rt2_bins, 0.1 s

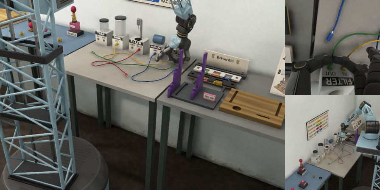R 528 -551 35, 15 14 -98, -1 99 14, 0, tips 0 -12 159, 30 105 171, 0 8 162, -30 106 171. Camera -1151 -866 830, 82 25 -52, 31 -95 3

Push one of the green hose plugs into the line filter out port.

0 130 127 128 128 128 128 255 128 128 128 128 129 128 128 128 128 128 128 128
